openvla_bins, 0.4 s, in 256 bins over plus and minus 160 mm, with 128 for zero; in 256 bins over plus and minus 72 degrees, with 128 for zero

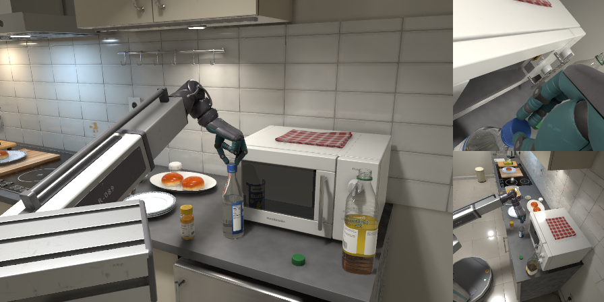R 15 28 1081, 4 96 27, 100 -1 -10, 15, tips 15 34 121, 23 63 123, 6 65 122, -8 28 66, -17 31 57. Camera 565, -2 -96 -27

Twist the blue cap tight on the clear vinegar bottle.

128 121 126 128 128 128 0 127 120 131 128 131 129 128 131 129 127 129 133 128 129 131
